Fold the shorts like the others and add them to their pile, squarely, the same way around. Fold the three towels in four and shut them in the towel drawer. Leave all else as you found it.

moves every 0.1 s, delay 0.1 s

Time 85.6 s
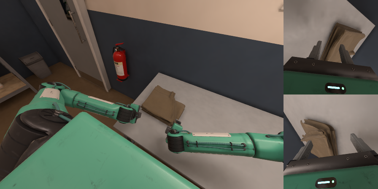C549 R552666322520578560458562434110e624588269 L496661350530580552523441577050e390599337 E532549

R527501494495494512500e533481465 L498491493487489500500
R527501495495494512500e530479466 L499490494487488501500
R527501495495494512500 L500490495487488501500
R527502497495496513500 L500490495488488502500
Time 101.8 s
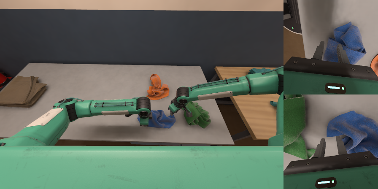C555 R556673333500600500418500443030e630565311 L506670316508600500505500600036e410619309 E500554

R500502498500481500500 L486492500500499496500
R499502499501481500500 L484492501500499496500
R498502499501481500500 L483492501500499496500
R499502499500481500500 L482491501500499497500
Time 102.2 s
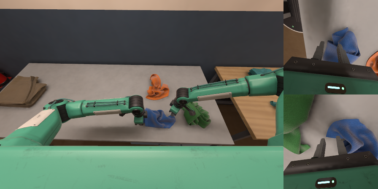C555 R556674333500600500441500419030e630567311 L498666317514599500504499600036e399616306 E500554

R500503499500482500500e499505500 L482490501500499496500
R500504499500483500500e502509497 L482489501500499495500
R500505499500490500500e500510498 L480487502499499490500
R500507499 L478484504499499484500
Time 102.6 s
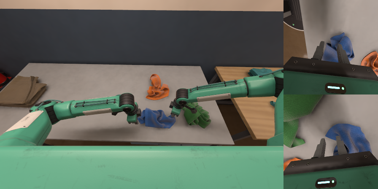C555 R556676333500600500460500408030e630569310 L492663317520598500503499600036e391614303 E500554

R499509499 L473481505499499481500
R499511499500500500500 L469477507499498480500
R499512499 L466474508499498480500
R500512499 L466474508500498482500
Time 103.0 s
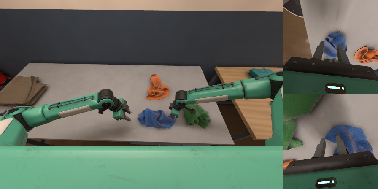C555 R557680333500600500461500408030e629572310 L480654321546589500501500600036e371607290 E500554

R500508499 L478482506500499489500
hold
hold
hold
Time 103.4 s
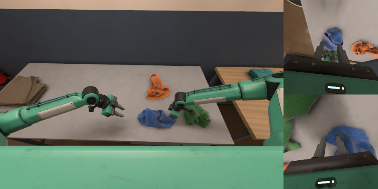C555 R556683333500600500461500408030e629574311 L472648323558582500500500600036e359599279 E500554

hold
hold
hold
L501500499
